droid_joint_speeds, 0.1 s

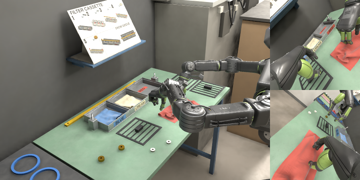R joints 69 33 -69 83 93 -66 -37, 526 -72 46, 0 1 -100, 19 98 1, 47, tips 15 16 124, 24 78 126, 6 78 125, -10 40 66, -21 39 60. L joints 96 47 -97 102 70 -47 34, 563 136 132, 12 -7 -99, -86 49 -14, 36, tips 14 -21 125, 24 -72 125, 7 -72 126, -10 -40 66, -22 -39 60. Torso joints 366. Base. Camera -1 1255 915, 47 -74 -48, -86 -51 -5

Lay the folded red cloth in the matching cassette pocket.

[-0.12, -0.06, -0.03, -0.07, -0.08, 0.11, -0.06, 0.50, 0.000, 0.000, 0.000, 0.000, 0.000, 0.000, 0.000, 0.000, 0.000, 0.000, 0.000, 0.000, 0.000, 0.000, 0.000, 0.00, 0.00, 0.00, 0.00, 0.00, 0.00, 0.00, 0.63, 0.000, 0.000, 0.000, 0.000, 0.000, 0.000, 0.000, 0.000, 0.000, 0.000, 0.000, 0.000, 0.000, 0.000, 0.000, 0.000, 0.000, 0.000, 0.00]
